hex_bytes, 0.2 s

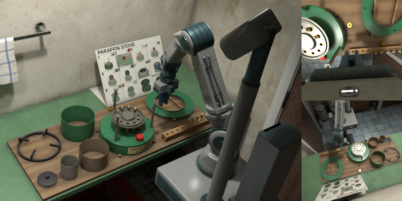R 184 1060 1483, 0 100 0, 80 0 60, 18. Base. Camera 1253, 7 58 81, 99 -12 0

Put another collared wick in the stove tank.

6FE9F98D9800800800D50800800800
